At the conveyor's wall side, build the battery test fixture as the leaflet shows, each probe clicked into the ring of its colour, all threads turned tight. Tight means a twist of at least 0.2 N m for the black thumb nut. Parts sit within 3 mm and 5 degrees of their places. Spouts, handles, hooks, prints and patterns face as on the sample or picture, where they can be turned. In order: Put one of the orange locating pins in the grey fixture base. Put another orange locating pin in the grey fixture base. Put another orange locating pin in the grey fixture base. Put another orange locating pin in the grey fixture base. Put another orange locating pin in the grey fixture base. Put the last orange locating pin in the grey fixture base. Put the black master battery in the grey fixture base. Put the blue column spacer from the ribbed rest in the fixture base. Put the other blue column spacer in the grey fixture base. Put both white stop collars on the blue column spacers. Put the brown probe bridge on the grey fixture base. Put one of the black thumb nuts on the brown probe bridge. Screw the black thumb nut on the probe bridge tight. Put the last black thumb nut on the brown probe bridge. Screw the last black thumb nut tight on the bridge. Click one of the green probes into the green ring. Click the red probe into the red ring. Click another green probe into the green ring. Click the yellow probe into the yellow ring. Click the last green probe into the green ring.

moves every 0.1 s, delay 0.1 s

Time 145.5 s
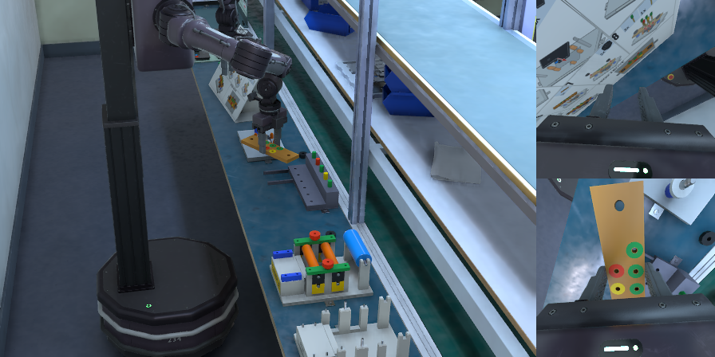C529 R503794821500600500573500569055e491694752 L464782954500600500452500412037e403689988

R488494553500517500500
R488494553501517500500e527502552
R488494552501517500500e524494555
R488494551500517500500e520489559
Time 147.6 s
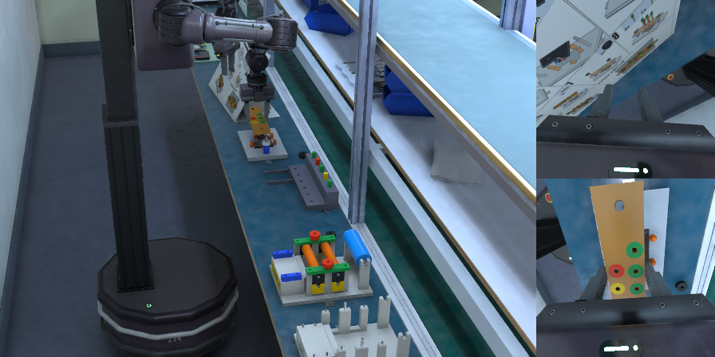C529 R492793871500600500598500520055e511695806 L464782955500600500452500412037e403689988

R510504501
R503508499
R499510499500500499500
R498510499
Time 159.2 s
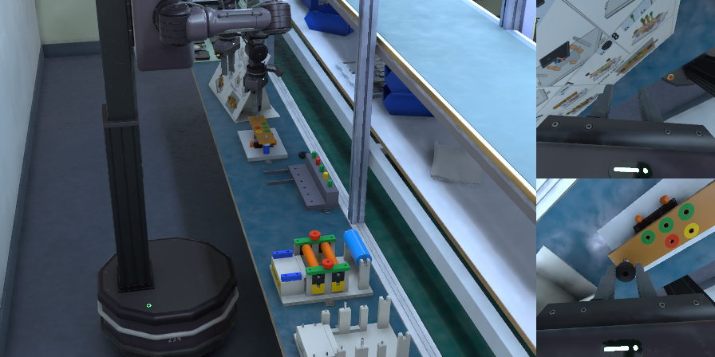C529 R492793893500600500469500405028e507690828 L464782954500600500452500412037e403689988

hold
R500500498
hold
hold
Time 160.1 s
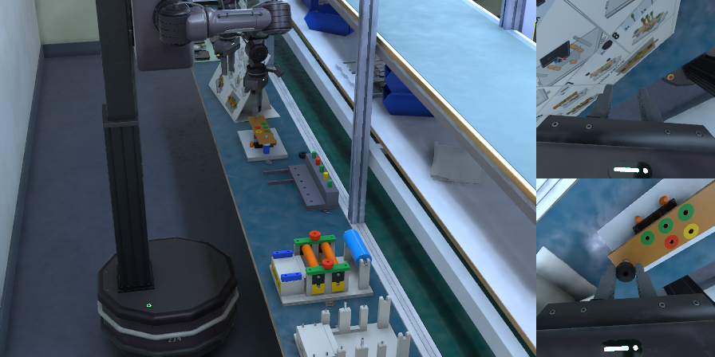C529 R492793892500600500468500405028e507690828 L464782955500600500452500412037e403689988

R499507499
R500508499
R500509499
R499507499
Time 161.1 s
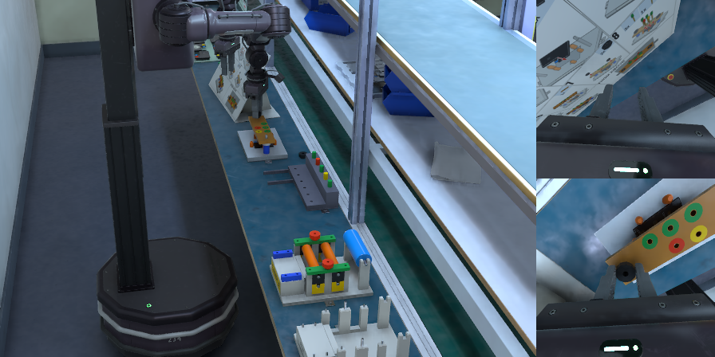C529 R492798892500600500468500405028e506693829 L464782955500600500452500412037e403689988

R499500499500551500500
R499500499500552500500
R499500499500551500500
R499500499500551500500e499509498
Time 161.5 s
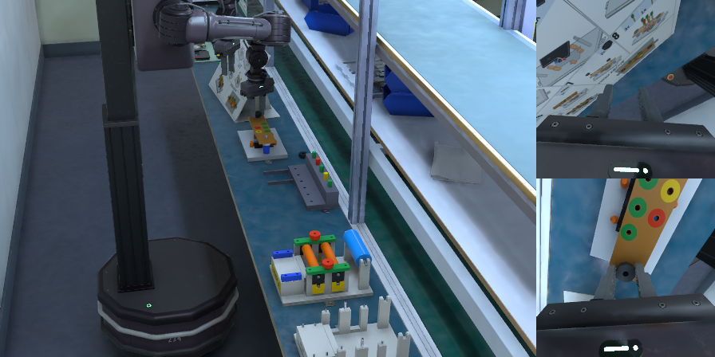C529 R492798892500600500414500449028e506699826 L464782955500600500452500412037e403689988

R499500499500551500500e499504500
R499500499500551500500e499502502
R499500499500551500500e499503502
R499500499500551500500e499502503
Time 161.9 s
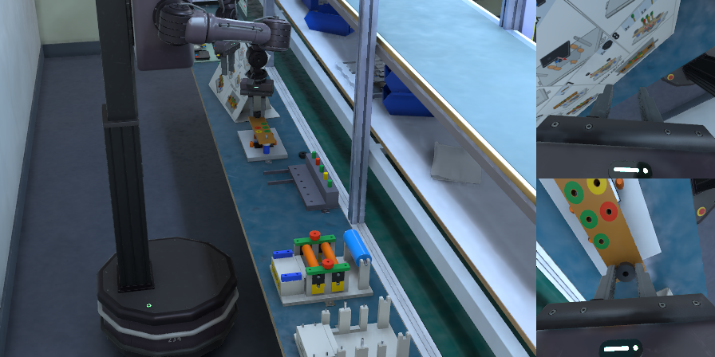C529 R492798892500600500403500524028e506702825 L464782955500600500452500412037e403689988

R499500499500551500500e499501502
R499500499500551500500e500496502
R499500499500552500500
R499500499500552500500e499502503
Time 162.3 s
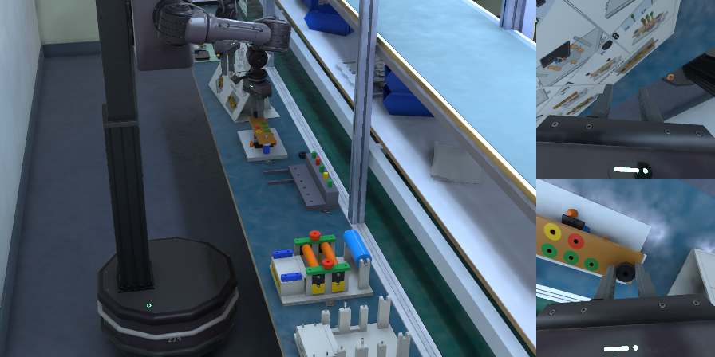C529 R492798892500600500447500585028e506702825 L464782955500600500452500412037e403689988

R499500499500551500500
R499500499500551500500e499500504
R499500499500551500500e500497502
R499500499500551500500e500497502
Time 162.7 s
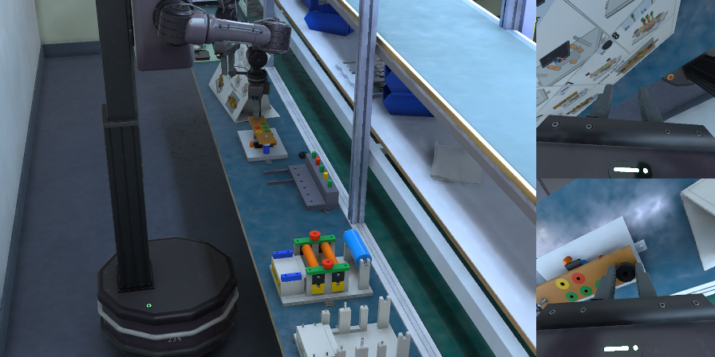C529 R492798892500600500523500597028e506703825 L464782955500600500452500412037e403689988

R499500499500551500500e499502502
R499500499500551500500e499501502
R499500499500552500500e499502502
R499500499500552500500e499501503
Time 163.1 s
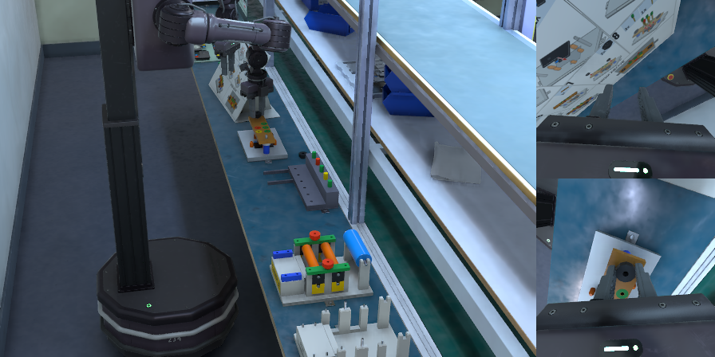C529 R492798892500600500584500554028e506702825 L464782955500600500452500412037e403689988

R499499499500551500500e500499501
R499499499500551500500e499501503
R499499499500551500500e499501503
R499499499500551500500e499502502
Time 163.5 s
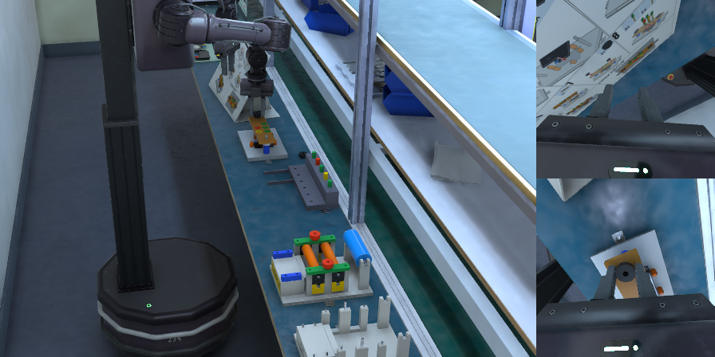C529 R492798892500600500598500479028e506702825 L464782955500600500452500412037e403689988

R499499499500551500500
R499499499500548500500
R499499499500530500500e498507500
R499499499500510500500
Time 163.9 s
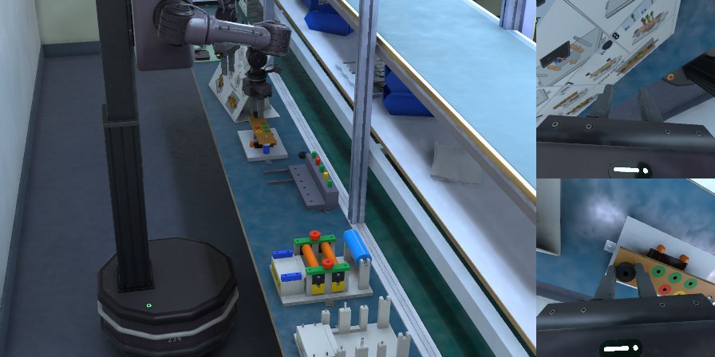C529 R492798892500600500556500417028e506706824 L464782955500600500452500412037e403689988

hold
hold
R499499499500500500510
R499499499500500500507
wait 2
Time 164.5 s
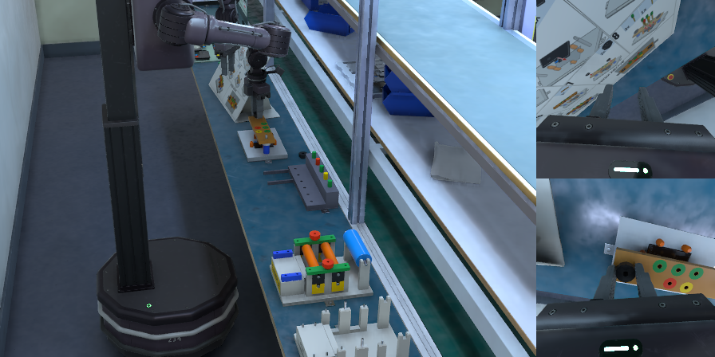C529 R492798892500600500548500413028e506706824 L464782955500600500452500412037e403689988

hold
hold
R499500499500496500500
R499500499500477500500
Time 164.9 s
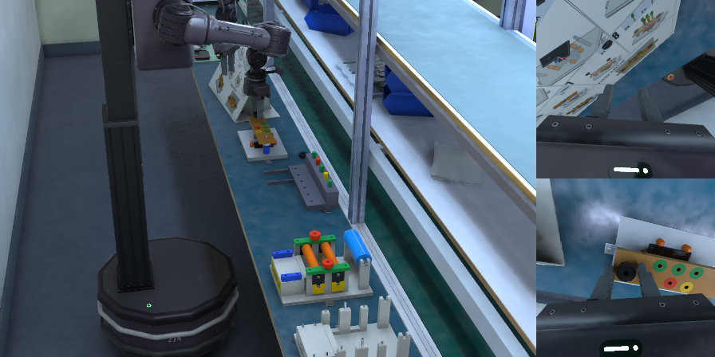C529 R492798892500600500549500413035e506706824 L464782955500600500452500412037e403689988

R500499498500457500500
R500499498500448500500e502483506
R499499499500447500500
R499499499500447500500
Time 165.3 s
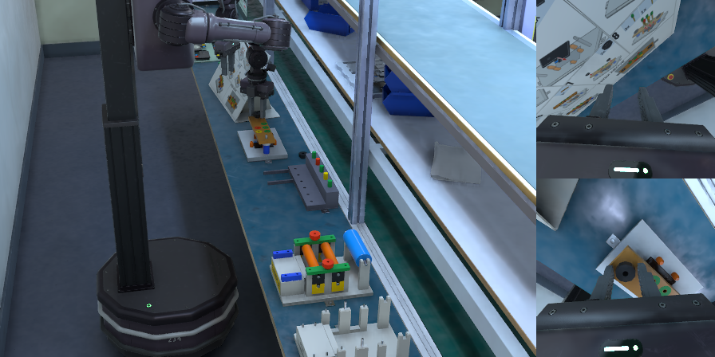C529 R492798892500600500591500459035e506701826 L464782955500600500452500412037e403689988

R499499499500446500500e500481507
R499499499500446500500
R499499499500447500500
R500500499500447500500e497483510
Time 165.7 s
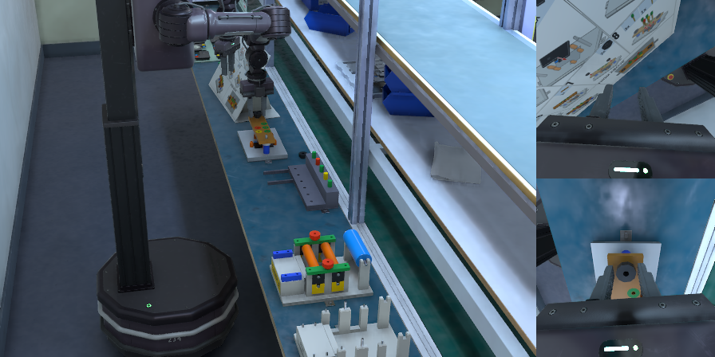C529 R492798892500600500592500539035e506694829 L464782955500600500452500412037e403689988

R500500499500448500500
R499499499500458500500
R499499499500468500500
R499499498500472500500e498489505
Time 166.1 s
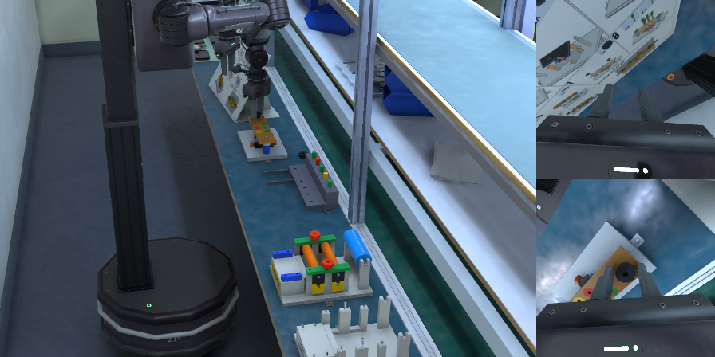C529 R492798892500600499546500589035e505687833 L464782955500600500452500412037e403689988

R499499499501473500500
R499499499500474500500
R499499499500474500500e499501502
R500499499500474500500
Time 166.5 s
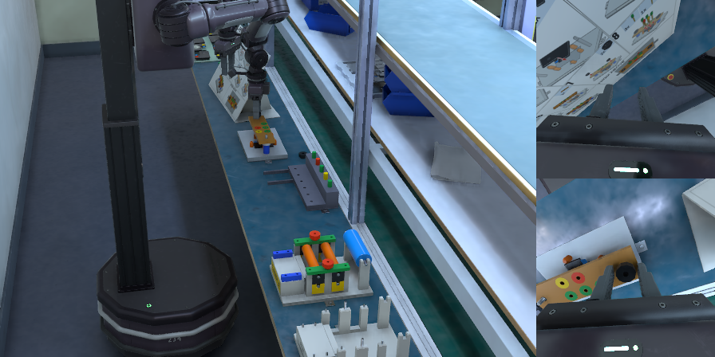C529 R492798892500600499506501600035e504683835 L464782955500600500452500412037e403689988

R500500499500474500500e501501499
R499500499500473500500e501503499
R499499499500473500500
R500499499500474500500e501501499
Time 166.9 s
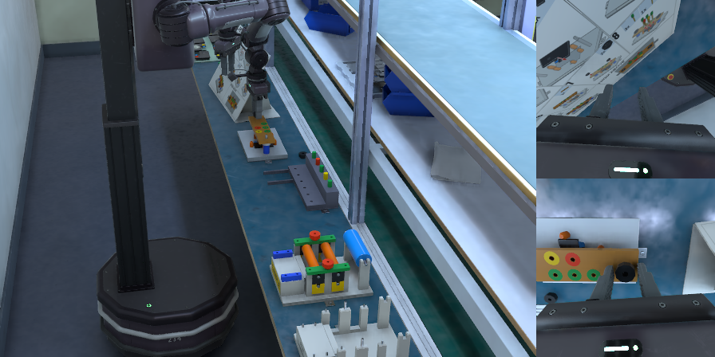C529 R492798892500600500466500594035e504683834 L464782955500600500452500412037e403689988

R499499499500474500500
R499500498500473500500e499500502
R499500499500473500500e501503499
R499499499500474500500
